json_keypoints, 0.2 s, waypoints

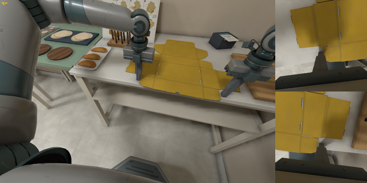R 528 -306 12, 0 0 -100, -4 -100 0, 0. L 545 108 12, 0 1 -100, -4 -100 -1, 0. Base. Camera 129 17 410, 62 15 -77, 23 -97 0
{"right": {"points": [527.3, -306.2, 132.1, 528.2, -296.3, 12.1, 527.4, -316.3, 12.1]}, "left": {"points": [545.0, 107.7, 132.1, 544.6, 98.3, 12.0, 545.3, 118.3, 12.1]}, "base": [0.0, 0.0, 0.000]}

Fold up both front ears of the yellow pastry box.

{"right": {"points": [527.8, -296.4, 131.0, 528.7, -286.3, 11.0, 527.9, -306.3, 11.0]}, "left": {"points": [544.9, 101.9, 134.3, 544.4, 92.0, 14.3, 545.1, 112.0, 14.3]}, "base": [0.0, -0.1, 0.000]}
